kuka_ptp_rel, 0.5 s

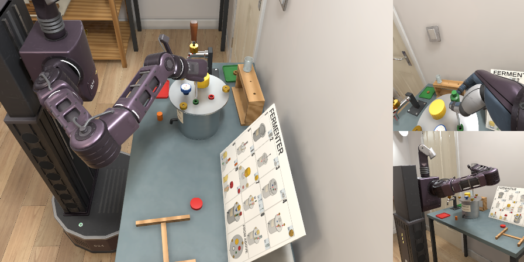R joints 111 59 -93 124 -100 46 -88, 471 -55 1079, 1 71 -71, 100 -1 0, 7, tips 13 25 104, 13 52 105, 5 38 53, -9 35 47, -18 35 43. Torso joints 584. Base. Camera 453 -858 1722, 2 65 -76, 100 -2 1

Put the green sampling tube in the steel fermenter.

PTP_REL {A1 -1.07, A2 0.14, A3 -0.42, A4 0.53, A5 -1.11, A6 -0.27, A7 0.61}
GRIP(0.0)
